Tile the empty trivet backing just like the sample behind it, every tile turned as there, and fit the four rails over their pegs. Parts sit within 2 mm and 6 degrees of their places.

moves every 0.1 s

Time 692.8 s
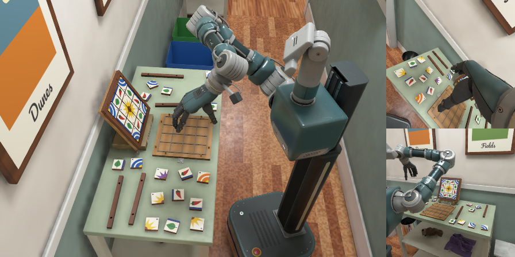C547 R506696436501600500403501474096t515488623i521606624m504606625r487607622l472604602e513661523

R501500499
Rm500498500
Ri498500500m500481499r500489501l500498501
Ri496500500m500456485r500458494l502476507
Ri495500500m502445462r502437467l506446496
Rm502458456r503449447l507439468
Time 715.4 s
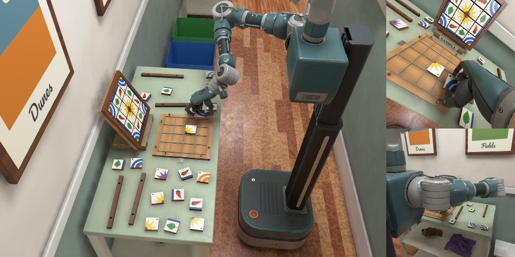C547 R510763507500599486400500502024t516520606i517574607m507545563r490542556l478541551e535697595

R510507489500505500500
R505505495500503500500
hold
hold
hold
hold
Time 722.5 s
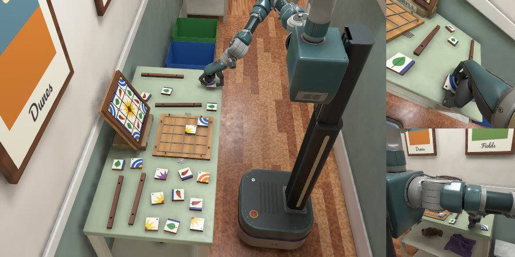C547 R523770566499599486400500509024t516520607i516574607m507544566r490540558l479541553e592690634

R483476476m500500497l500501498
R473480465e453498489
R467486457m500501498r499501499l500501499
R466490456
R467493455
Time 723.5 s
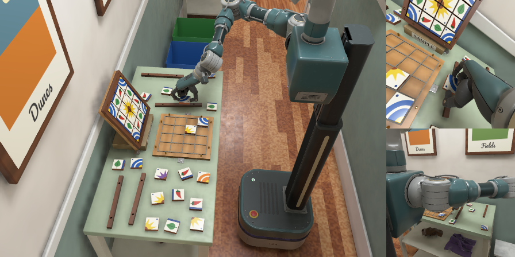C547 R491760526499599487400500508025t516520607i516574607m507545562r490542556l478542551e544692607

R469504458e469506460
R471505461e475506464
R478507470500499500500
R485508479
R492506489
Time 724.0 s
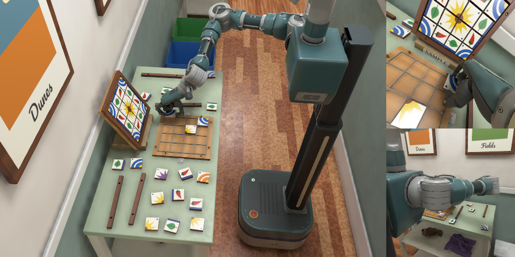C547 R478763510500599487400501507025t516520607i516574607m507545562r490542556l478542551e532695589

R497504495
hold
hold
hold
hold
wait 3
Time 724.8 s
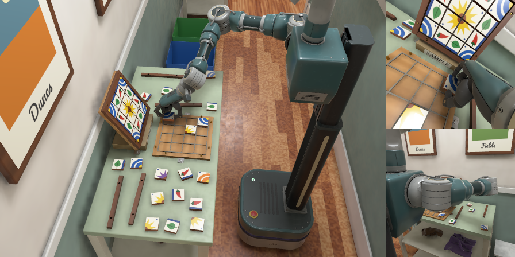C547 R477765508499599487400500507025t516520607i516574607m507545562r490542556l478542551e531696588

R501504499504501505500
R501508499508501510500
R501511499508500512500
R500510500505500512500
R501506500502500508500
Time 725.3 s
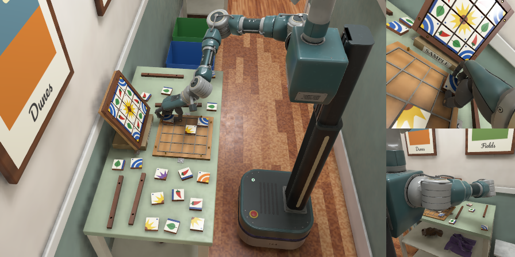C547 R476769508483598496402483507025t516520607i516574607m507545562r490542556l478542551e531700585

R501502498500500504500e499502497
R501500496498500502500
R502500495496500501500
R504500498495499501500
R505500500495499501500t501507498i501492498r500501500
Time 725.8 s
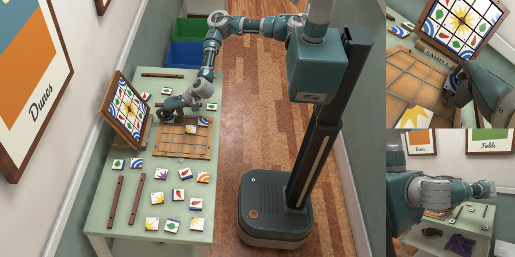C547 R477769507480597490402481507025t516520607i516574608m507545562r490542556l478542551e531701586

R504500500496499501500t500502499i500497499
R501500500t500499500i500501500r500499500
R500500499t499499500i500501500r500499500
Rt499498501i500502500
R499498499t499497502i500502500
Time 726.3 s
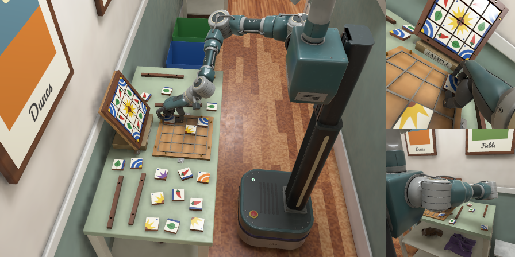C547 R477769507480597488402480507027t515519607i516577608m507545562r490541556l478542551e532702588

R499497500t499496503i499503500
R499497500t500496502
Ri500501500
Rt500498501
hold
R501499499
R501494499
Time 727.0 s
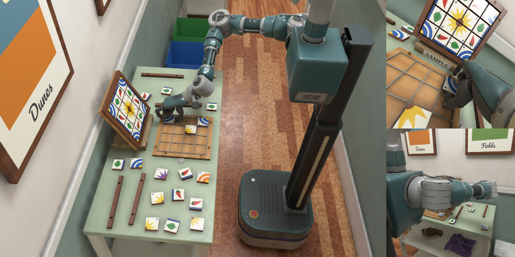C547 R476768508480597488402480507032t515515609i516579608m507545562r490541556l478542551e532701589

R501488501
R499481510500503498500t500501499i500500501m500499504r500499502l501498502e501485507
R496479523500505496500m500498507r500499506l500499502e505481515
R491483536500506496500t501500498m500499508r500500505l501498506e511483523
R486491544500506496500m500500506r500500504l500499504e515488526
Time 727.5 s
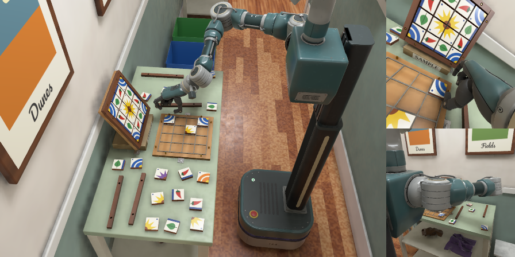C547 R474761516483598488402484513031t515515609i516579609m507543569r490540561l478540554e535695595

R479496547500507495500m500500505r500500502e514491522
R473499544499507495500r500500502l500500502e511494516
R467502540499506496500r500500502e506495509
R464505536499506496500r500500502e500496501
R462508530499506496500r500500502l500500502
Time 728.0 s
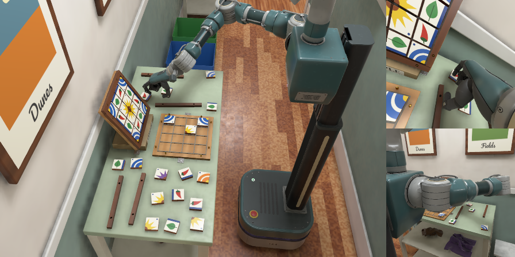C547 R461760537489599488403492523032t516515608i516579609m507543574r490540564l478540558e539691601

R463509523499506496500r500500502
R471511515499506496500m500500501
R480511509499506497500
R490508504500504498500
R497504501500502499500
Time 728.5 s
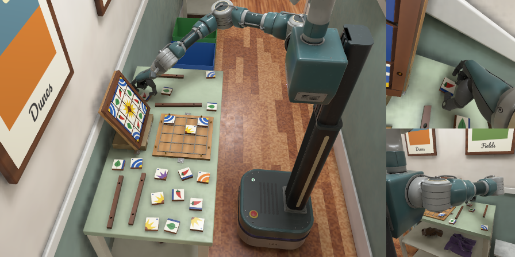C547 R446766547495599487406500534032t516515608i516579609m507543574r490540566l478540560e535694595

R501502499500501500500
hold
hold
hold
hold
R501507499500501500500
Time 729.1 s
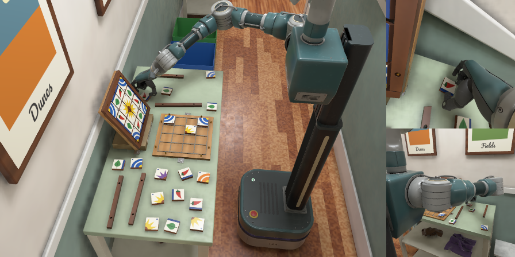C547 R446767547495599487406500535032t516515608i516579609m507543575r490540566l478540560e535694595

R501514499
R501516499
R501512499t500503499i500497499e499504496
R501508499t501508499i501492499
R501503499i500497500
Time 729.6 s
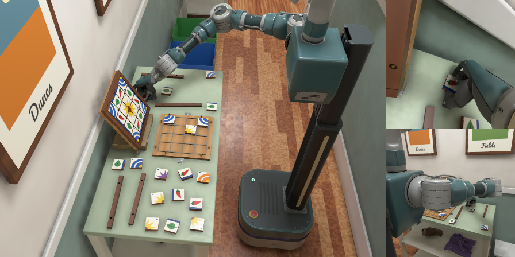C547 R446773547495599487406500535025t516519607i516575608m507543575r490540566l478540560e534697593

R501501499t500504499i500496499m500500499r500500499l501500499
Rt500506498i501494497m500500497r500500497l501500498
Rt500509497i502489495l501500497
Ri502490497m500500497r500500497
Rt501510498m500500497r500500497l501500498
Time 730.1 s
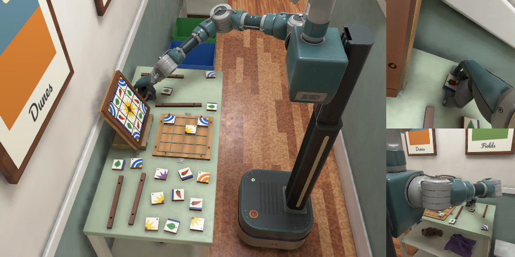C547 R446774547495599487406500535024t516520606i517574607m507543571r490540563l479540557e534697593

Rm500500497l501500498
Rm500500497r500500497l500500498
R501495499i501490497m500500497l500500498
R502489498500499500500
R504481497500492500500m500500497r500501497l500501498
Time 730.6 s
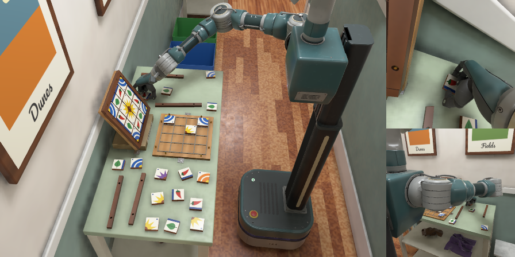C547 R446771547496599487406500534024t517520607i517574607m507543567r490540559l479540554e534697593

R508477495500485500500
R514479491500481501500
R519483486500480501500m500501498r500501499l500501498
R522488483500480500500e508490512
R523491482500480500500e505490509
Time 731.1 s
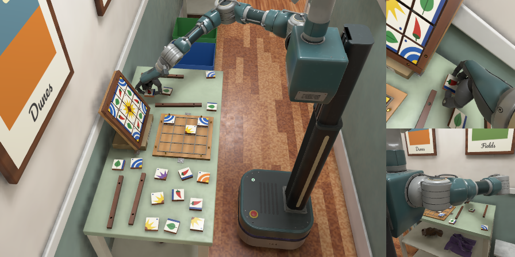C547 R454762541499599486400500501024t517520607i517574607m507544563r490542557l478541551e538691601

R524493482500480500500m500501499r499501499
R524495482500480499500
R524495482500480499500
R524497482500480500500
R525497482500480500500
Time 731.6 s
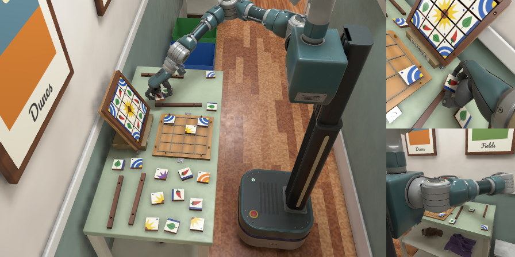C547 R465760533504599487405500469025t517520607i517574607m507545563r490542556l478542551e541688605

R525497482500481500500
R525498481500481500500
R524499481500480500500e501498501
R524500481500480499500e500499500
R525501481500480499500e500502500
